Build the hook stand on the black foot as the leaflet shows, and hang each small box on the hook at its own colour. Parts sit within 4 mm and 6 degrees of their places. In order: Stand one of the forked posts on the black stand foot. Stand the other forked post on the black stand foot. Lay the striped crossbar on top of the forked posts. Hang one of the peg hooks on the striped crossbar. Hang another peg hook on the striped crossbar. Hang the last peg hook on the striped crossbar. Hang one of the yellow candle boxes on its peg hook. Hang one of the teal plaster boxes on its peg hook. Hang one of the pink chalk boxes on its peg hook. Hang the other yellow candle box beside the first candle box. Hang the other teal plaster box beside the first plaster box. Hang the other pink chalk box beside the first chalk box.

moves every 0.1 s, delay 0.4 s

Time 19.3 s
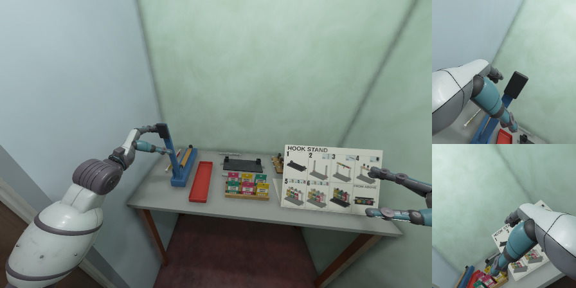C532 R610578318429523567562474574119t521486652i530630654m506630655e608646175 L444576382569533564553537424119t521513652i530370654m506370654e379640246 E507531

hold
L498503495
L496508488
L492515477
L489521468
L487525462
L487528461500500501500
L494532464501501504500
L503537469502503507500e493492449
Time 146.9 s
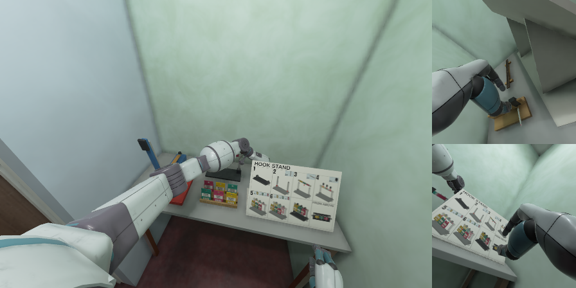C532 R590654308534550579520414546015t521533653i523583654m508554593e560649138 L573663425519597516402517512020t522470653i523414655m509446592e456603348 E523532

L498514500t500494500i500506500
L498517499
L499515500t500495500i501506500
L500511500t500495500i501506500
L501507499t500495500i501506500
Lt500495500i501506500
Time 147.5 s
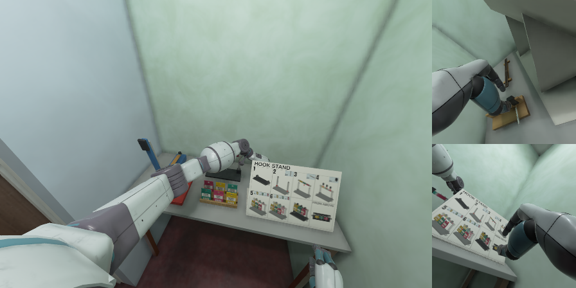C532 R590654308534550579520414546015t521533653i523583654m508554593e560649138 L572666425518597515402516512015t522467653i523417655m509446592e457604348 E523532

Lt500495500i501506500
L499500501t499495500i500506500
Lt500498499i500502499
Lt500495498i501505498m500500499
Lt501492497i502509497m500500496
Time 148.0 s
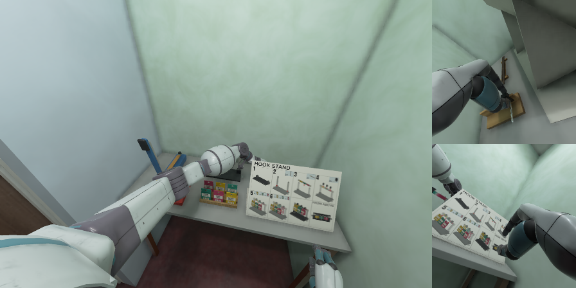C532 R590654308534550579520414546015t521533653i523583654m508554593e560649138 L572671424518597515402516512003t522460654i524426655m509446592e458606346 E523532

Lt501491497i502510497
L500498500i501510497m500500496
L500490500t501491498m500500496
L499480500m500500496
L495468503499498500500m500500496e486486509
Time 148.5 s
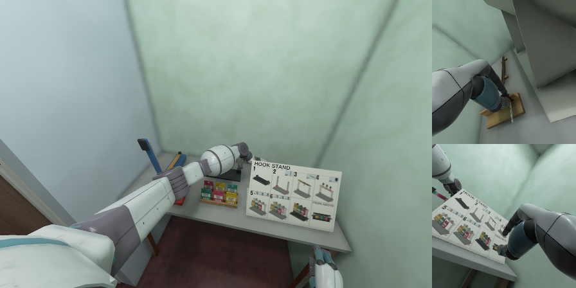C532 R590654308534550579520414546015t521533653i523583654m508554593e560649137 L572671424518597515402516512000t522457653i524428655m509446591e458606346 E523532

L490461506499494501500e479482510
L482458511498489500500m500500496e473483509
L478461513498485499500e470485507
L479470512497483499500
L485475510497482499500m500499498
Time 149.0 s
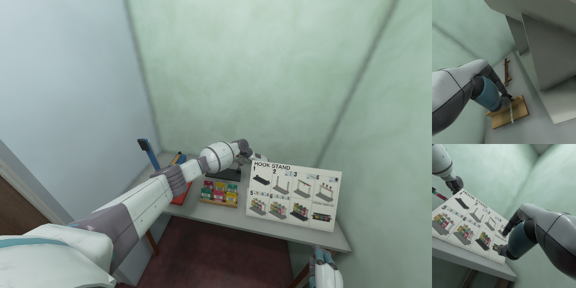C532 R590654308534550580520414546015t521533653i523583654m508554593e560649137 L571663425518597515402516511000t522457653i524429655m509446584e455603348 E523532

L488479508498481498500
L489481507498481498500
L489484505498481499500
L490484505498481499500
L490485505498481498500
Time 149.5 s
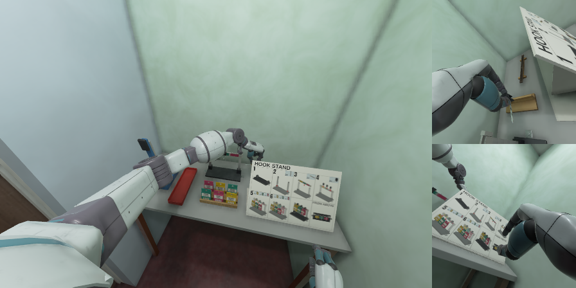C532 R590654308534550580520414546015t521533653i523583654m508554593e561649137 L562645431514598515403516483000t522457653i524429655m509445580e441595352 E523532

L491485505498481498500
L491485505498481499500
L491486505498480499500
L490486506498480499500e499497501
L490487505498481499500e500497502
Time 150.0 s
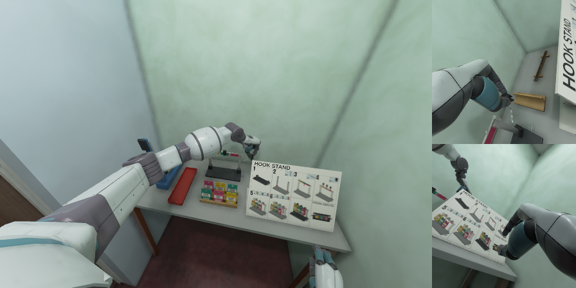C532 R590654308534550580520414546015t521533653i523583654m508554593e560649138 L556635434511598516416518449000t522457653i524429655m509445579e433592352 E523532

L489488506498481499500e502498501
L489491505498481499500e504500500
L488492505498481499500e504501500
L487497505498481499500e504503500
L486501505499480499500e504504499
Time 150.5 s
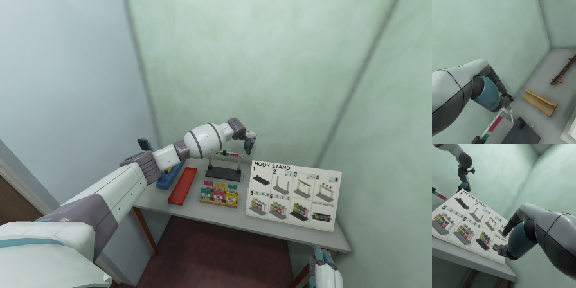C532 R590654308534550580520414546015t521533653i523583654m508554593e560649137 L550627437508598516440517422000t522457653i524429655m509445579e431592352 E523532

L484503506499481498500
L477507508499485499500
L471512511499489500500
L474508511500494500500
L481506509
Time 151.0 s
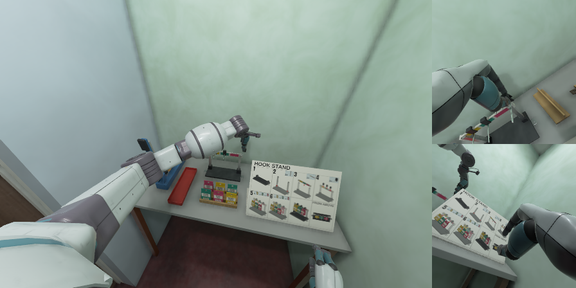C532 R590654308534550579520414546015t521533653i523583654m508554593e560649137 L543624440506599515472516405000t522457653i524429655m509445579e432593351 E523532

L490504504
hold
hold
L500500500
hold
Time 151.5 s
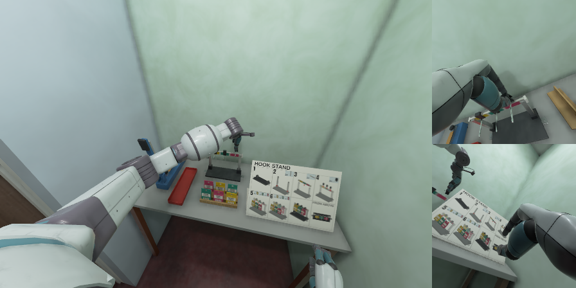C532 R590654308534550580520414546015t521533653i523583654m508554593e561649137 L532628445506599515489516402000t522457653i524429655m509445579e428595350 E523532

hold
hold
hold
L501504501499499500500
L502509501497498500500
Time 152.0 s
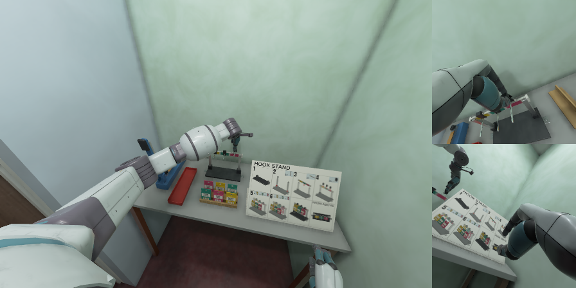C532 R590654308534550579520414546015t521533653i523583654m508554593e560649138 L530629445505599515489516402000t522457653i524429655m509445579e427595350 E523532

L502511501
L501508501e501499501
L500505501
L500501502
L501501502
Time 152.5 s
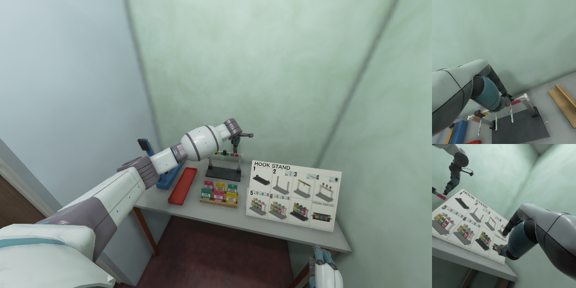C532 R590654308534550579520414546015t521533653i523583654m508554593e560649138 L531631446505599513491513401000t522457653i524429655m509445579e429596350 E523532

L501501502
L500503502
L500505501
L500506500
L499507499
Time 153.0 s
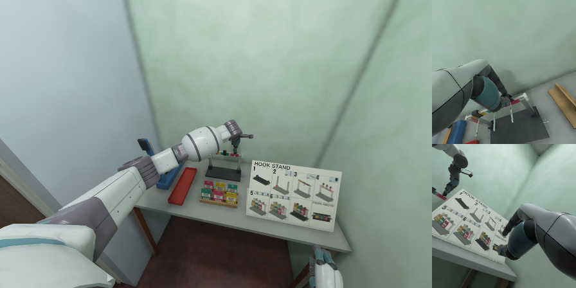C532 R590654308534550579520414546015t521533653i523583654m508554593e560649138 L531633446505599513491513401000t522457653i524429655m509445579e430595350 E523532

L499507499
L499507500
L498505501500500501500
L498503501501500503500
L501502500502500508500
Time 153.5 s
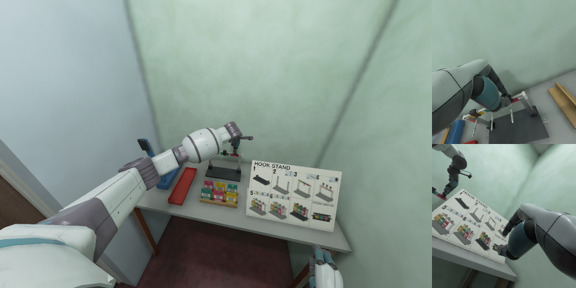C532 R590654308534550579520414546015t521533653i523583654m508554593e560649137 L531636446505599513491513401000t522457653i524429655m509445579e430597349 E523532

L504503499502499513500
L505503499503499513500
L505502499502500511500
L502502499501500506500
L502500499
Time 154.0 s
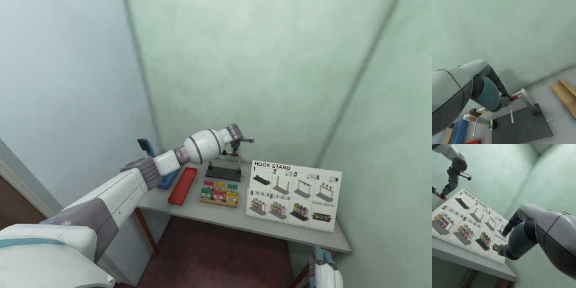C532 R590654308534550579520414546015t521533653i523583654m508554593e561649138 L530638447497599514490514402000t522457653i524429655m509445579e431597349 E523532

hold
hold
hold
Lt502493498i501507498
Lt500498499i500502499
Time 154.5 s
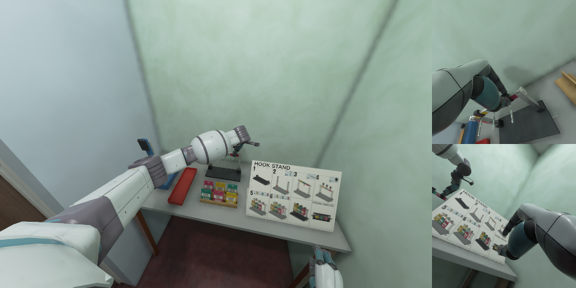C532 R590654308534550579520414546015t521533653i523583654m508554593e560649138 L531639446484597517489515402000t521457653i524429655m509445579e437595351 E523532

Lt500501500i500499500
hold
Lt500501500i500499500
Lt500501500i500499500
Lt500503500i499497500
